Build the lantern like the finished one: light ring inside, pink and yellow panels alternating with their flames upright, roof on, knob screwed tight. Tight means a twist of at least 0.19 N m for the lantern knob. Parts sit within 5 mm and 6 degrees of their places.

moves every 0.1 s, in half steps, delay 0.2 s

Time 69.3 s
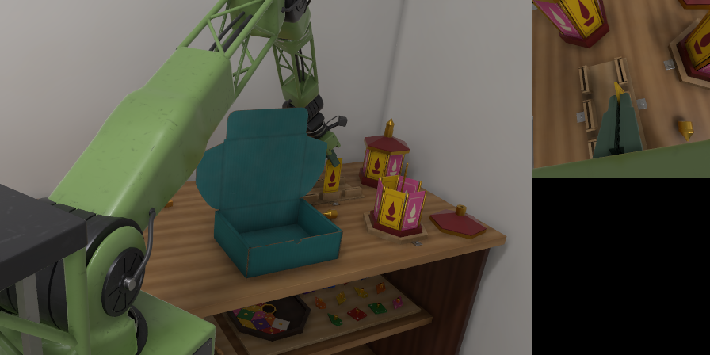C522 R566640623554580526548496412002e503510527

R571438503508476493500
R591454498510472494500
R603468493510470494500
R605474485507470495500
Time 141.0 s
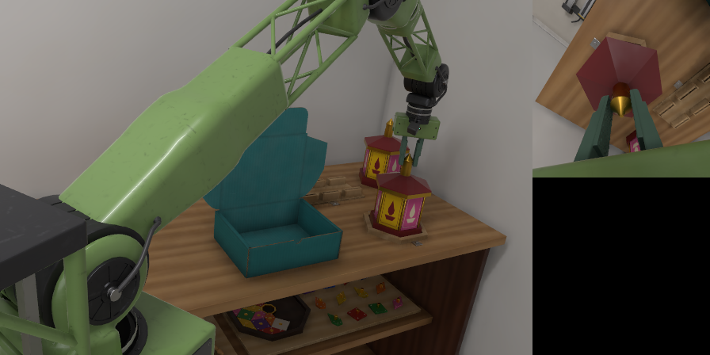C522 R605621582500600500401500511026e544503501

hold
hold
hold
hold
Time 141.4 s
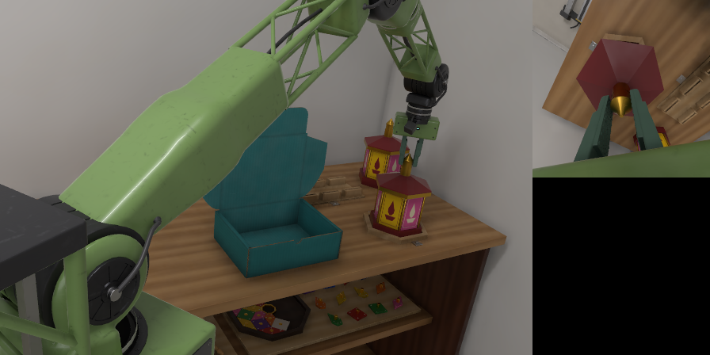C522 R605621582500600500402500520026e544503501

hold
hold
R500496500500502500518
hold
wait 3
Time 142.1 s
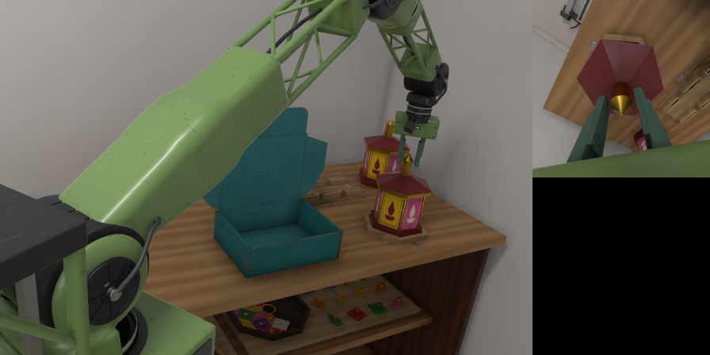C522 R605621582500600500402500521042e544502501

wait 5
R500502500
hold
hold
hold
